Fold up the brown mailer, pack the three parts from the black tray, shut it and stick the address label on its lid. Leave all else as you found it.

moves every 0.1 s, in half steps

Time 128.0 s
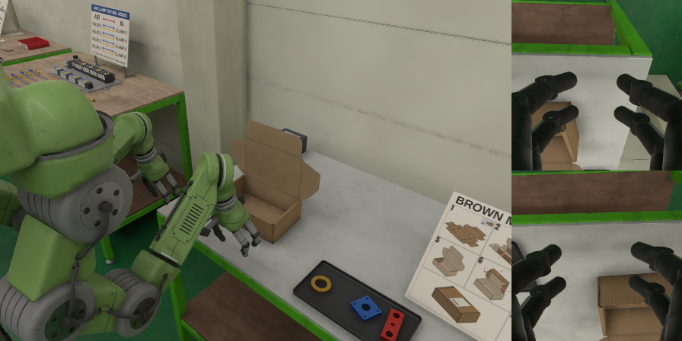C533 R488674429517597519426500567065t518459647i518540647m482541647r482459647e439647359 L431673478517597518426500567037t518526647i518473647m482474647r482526646e366646423

hold
R498500499
B501499500
B508495503
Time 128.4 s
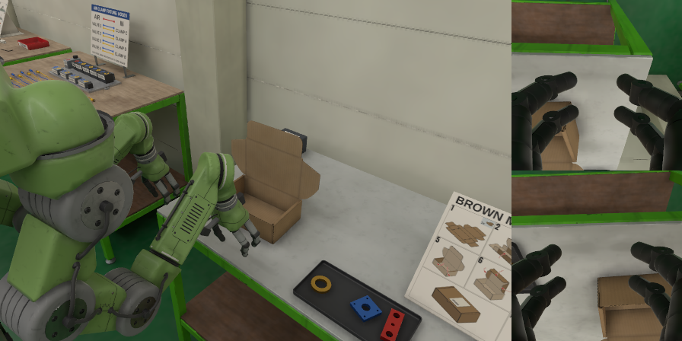C533 R488674429516597518426500567065t518459647i518540647m482541647r482459647e440647359 L431673478517597518426500567037t518526647i518473647m482474647r482526646e366646423

B520489508
B534481513
B543476517
B546474518
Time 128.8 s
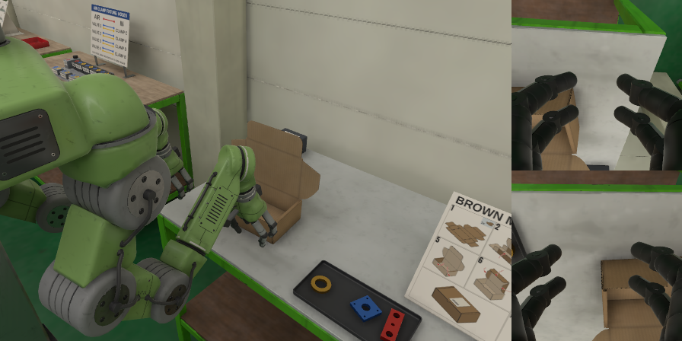C533 R502674439516597519423500564065t518459647i518540647m482541647r482459647e454647366 L443672485516597519423500564037t518526647i518473647m482474647r482526646e379646427

R508504502499500502500 B542476516
B534481513
B520489508
hold
